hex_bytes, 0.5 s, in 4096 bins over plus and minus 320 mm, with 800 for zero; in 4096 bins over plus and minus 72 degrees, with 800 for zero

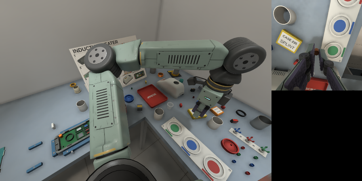R 255 354 243, 1 100 1, -73 1 -68, 9. Base. Camera 467, 0 68 73, 100 0 0

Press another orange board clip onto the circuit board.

5B4A898027FC7F6856FFF800800800
